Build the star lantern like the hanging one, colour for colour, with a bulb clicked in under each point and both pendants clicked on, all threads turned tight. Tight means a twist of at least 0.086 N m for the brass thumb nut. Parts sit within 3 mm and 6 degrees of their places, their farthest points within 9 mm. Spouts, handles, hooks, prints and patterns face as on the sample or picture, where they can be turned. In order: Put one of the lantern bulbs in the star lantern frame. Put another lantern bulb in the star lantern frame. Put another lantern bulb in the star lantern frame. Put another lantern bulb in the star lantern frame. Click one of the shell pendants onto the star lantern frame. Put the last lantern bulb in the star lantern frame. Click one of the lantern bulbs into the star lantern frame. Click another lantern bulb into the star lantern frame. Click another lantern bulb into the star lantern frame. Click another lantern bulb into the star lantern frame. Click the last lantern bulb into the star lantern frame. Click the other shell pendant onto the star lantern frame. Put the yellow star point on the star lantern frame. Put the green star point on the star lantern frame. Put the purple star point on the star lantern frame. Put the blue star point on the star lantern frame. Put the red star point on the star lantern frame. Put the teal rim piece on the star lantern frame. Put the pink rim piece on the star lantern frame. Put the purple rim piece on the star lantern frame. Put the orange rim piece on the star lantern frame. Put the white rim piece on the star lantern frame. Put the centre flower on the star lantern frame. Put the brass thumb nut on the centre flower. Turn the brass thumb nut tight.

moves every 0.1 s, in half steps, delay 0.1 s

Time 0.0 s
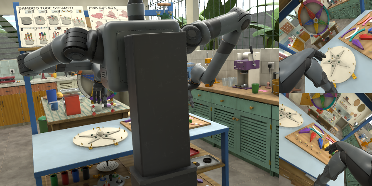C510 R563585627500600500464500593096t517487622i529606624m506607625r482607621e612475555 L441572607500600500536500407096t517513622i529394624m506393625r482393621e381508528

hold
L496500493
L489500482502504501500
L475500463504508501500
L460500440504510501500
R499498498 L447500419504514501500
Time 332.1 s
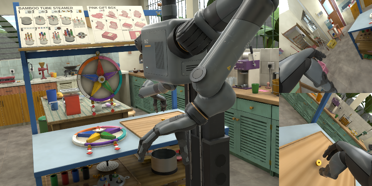C510 R529615713500600500581500558035t516521624i526572624m506573625r487540566e539547614 L511572418480598502598520491096t517513622i529394623m506393625r482393621e587456427

R516556511
R503546503
R498528499
R499512498
hold
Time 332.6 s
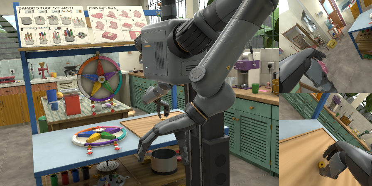C510 R532626715500600500581500559035t516521624i526572624m506573625r487540566e534547618 L510571418480598502598520491096t517513622i529394623m506393625r482393621e587456427

hold
R500500500
R500502500
R498510499499498502500
R496518501
R498520501
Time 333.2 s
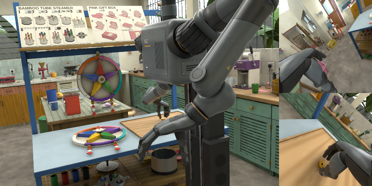C510 R532627715500600500581500559035t516521624i526572624m506573625r487540566e533548618 L511571418480598502598520491096t517513622i529394623m506393625r482393621e587456427

R500518500
R500512500
hold
hold
hold
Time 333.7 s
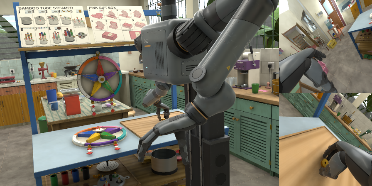C510 R532631715499600500581501559035t516521624i526572624m506573625r487540566e531548619 L511571418480598502598520491096t517513622i529394623m506393625r482393621e587456427

Rt500506500i500496500m500495500
hold
Rm500495500
Rt500504500i500496500m500495500
Rt500504500m500495500
Ri500497500m500495500
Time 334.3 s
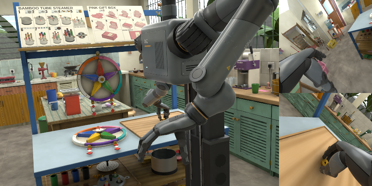C510 R532631715499600500581501559023t516528624i525567624m506567625r487540566e531548619 L511571418480598502598520491096t517513622i529394623m506393625r482393621e587456427

Rt500499500i500496501m500500499
hold
Rt501502499i500501500m500498499
Rt501510498i500499499m500495499r500500499
Rt502514497i500497498m500493499r500500497
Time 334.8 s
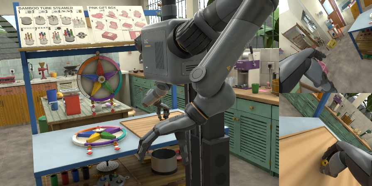C510 R532631715499600500581501559021t517527624i525565625m506565624r487540566e531548619 L511571418480598502598520491096t517513622i529394623m506393625r482393621e587456427

Rt501509498i500497499m500496499
Rt500508498i500496499m500495498r500500497
Rt500510498m500494498r500500497
Rt500511497i500495499m500493498
Rr500500497
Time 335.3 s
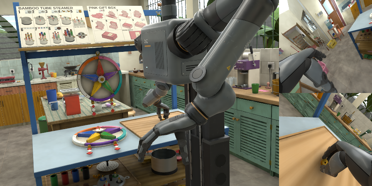C510 R532631715499600500581501559019t517530624i525565624m506565624r487540562e531548619 L511572418480598502598520491096t517513622i529394623m506393625r482393621e587456427

Rr500500497
R500498500t501512497
R500492500m500493497r500501498
R500478500m500492497r500501498
R499456498e531490493
